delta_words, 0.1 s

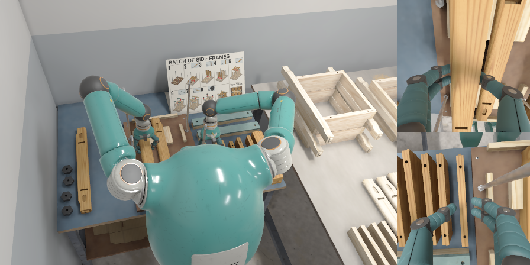R 134 1252 942, 7 95 -30, -97 0 -24, 27, tips 0 -22 145, 12 22 147, -12 22 147. L -161 1256 963, 0 100 -1, 97 0 25, 43, tips 0 32 145, 12 -28 146, -12 -29 146. Base. Camera 1360, 5 76 65, 100 -7 0

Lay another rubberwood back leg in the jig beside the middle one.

R right 0 open 1t500500500i500500499m500500499 L left 2 down 34 near 2 tipaway 0 close 15t500475493i500519495m500519495 B500500500
